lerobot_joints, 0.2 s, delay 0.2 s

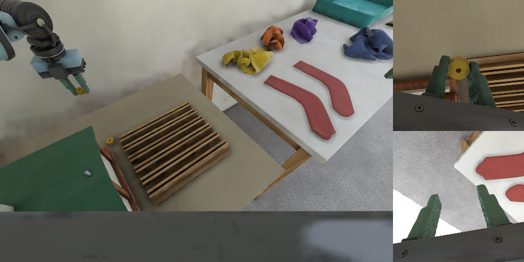R joints 152 70 -107 105 -74 104 -55, 436 -405 1105, 0 -1 -100, 100 1 0, 50. L joints 131 45 -118 72 -74 78 38, 598 382 943, 0 0 -100, 27 -96 0, 26. Torso joints 420. Base. Head 0 56. Camera 178 0 1316, 57 0 -82, 0 -100 0
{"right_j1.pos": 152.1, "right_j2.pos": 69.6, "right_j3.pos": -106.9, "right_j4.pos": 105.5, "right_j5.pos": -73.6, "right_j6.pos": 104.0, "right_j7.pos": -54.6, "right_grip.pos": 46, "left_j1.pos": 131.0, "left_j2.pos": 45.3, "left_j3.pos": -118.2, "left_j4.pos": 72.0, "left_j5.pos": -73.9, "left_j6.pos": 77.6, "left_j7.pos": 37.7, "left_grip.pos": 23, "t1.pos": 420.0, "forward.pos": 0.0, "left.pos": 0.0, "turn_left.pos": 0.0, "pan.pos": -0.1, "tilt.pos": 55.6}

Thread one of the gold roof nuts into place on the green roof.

{"right_j1.pos": 152.1, "right_j2.pos": 69.7, "right_j3.pos": -106.9, "right_j4.pos": 105.5, "right_j5.pos": -73.6, "right_j6.pos": 104.0, "right_j7.pos": -54.6, "right_grip.pos": 46, "left_j1.pos": 138.7, "left_j2.pos": 44.1, "left_j3.pos": -114.8, "left_j4.pos": 74.7, "left_j5.pos": -71.7, "left_j6.pos": 86.9, "left_j7.pos": 41.8, "left_grip.pos": 0, "t1.pos": 420.0, "forward.pos": -0.1, "left.pos": 0.0, "turn_left.pos": 0.0, "pan.pos": -0.1, "tilt.pos": 55.6}
